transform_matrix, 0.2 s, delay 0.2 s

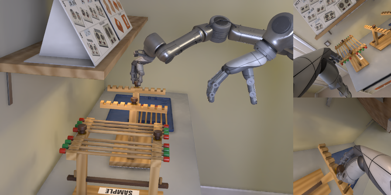R 841 -198 309, 1 0 -100, 52 -86 0, 21, tips 16 32 134, 25 70 136, 6 69 135, -11 64 131. L 520 432 460, 0 0 -100, -100 0 0, 104, tips 9 10 133, 25 -112 135, 6 -113 135, -11 -113 131. Base. Camera 734 1394 755, 3 -95 -31, -100 -6 6
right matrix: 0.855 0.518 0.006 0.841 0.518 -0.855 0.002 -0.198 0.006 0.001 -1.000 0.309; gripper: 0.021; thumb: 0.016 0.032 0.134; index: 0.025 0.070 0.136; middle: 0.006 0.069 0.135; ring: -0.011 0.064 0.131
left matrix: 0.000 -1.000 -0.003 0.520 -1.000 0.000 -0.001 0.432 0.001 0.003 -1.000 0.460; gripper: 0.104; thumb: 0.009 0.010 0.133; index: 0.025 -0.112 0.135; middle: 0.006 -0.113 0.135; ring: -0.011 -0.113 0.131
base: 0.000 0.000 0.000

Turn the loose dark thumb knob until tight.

right matrix: 0.884 0.468 0.001 0.839 0.468 -0.884 -0.002 -0.198 0.000 0.002 -1.000 0.309; gripper: 0.006; thumb: 0.016 0.044 0.131; index: 0.024 0.059 0.133; middle: 0.006 0.066 0.134
left matrix: 0.000 -1.000 -0.002 0.519 -1.000 0.000 0.000 0.431 0.000 0.002 -1.000 0.461
